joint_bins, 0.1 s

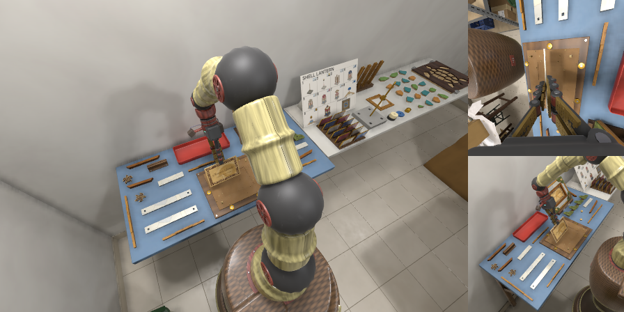R joints 6 20 25 91 -1 69 90, 498 -54 165, -42 2 -91, 90 -8 -42, 1. Torso joints 264. Base. Camera 41 153 895, 50 -30 -81, -52 -86 0

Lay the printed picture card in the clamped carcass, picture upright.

132 127 129 131 125 128 126 1 128 128 128 128
